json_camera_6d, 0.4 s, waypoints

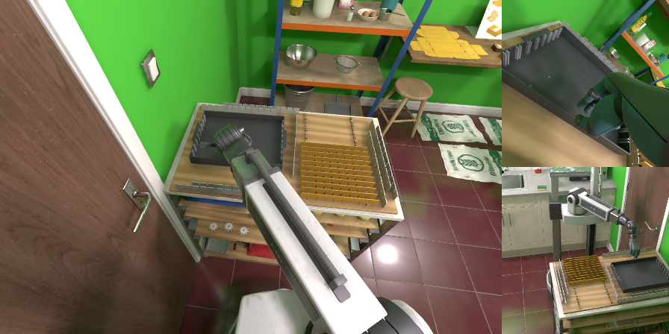R -61 -48 906, 1 60 80, 12 -80 59, 10, tips 15 35 122, 24 60 122, 6 60 123, -9 32 78, -18 32 70. Base. Head 10 53. Camera 1669, 0 -60 -80
{"arm": {"position": [-0.061, -0.048, 0.906], "rotation": [-0.993, -0.094, 0.076, 0.121, -0.795, 0.594], "gripper": 0.010, "thumb": [0.015, 0.035, 0.122], "index": [0.024, 0.060, 0.122], "middle": [0.006, 0.060, 0.123], "ring": [-0.009, 0.032, 0.078], "little": [-0.018, 0.032, 0.070]}, "base": [0.000, 0.000, 0.000], "head": [0.182, 0.933]}

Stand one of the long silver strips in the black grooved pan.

{"arm": {"position": [-0.061, -0.053, 0.901], "rotation": [-0.993, -0.094, 0.076, 0.120, -0.795, 0.594], "gripper": 0.003, "thumb": [0.016, 0.043, 0.120], "index": [0.023, 0.057, 0.122], "middle": [0.006, 0.057, 0.122], "ring": [-0.009, 0.031, 0.077], "little": [-0.017, 0.032, 0.069]}, "base": [0.000, 0.000, 0.000], "head": [0.182, 0.933]}
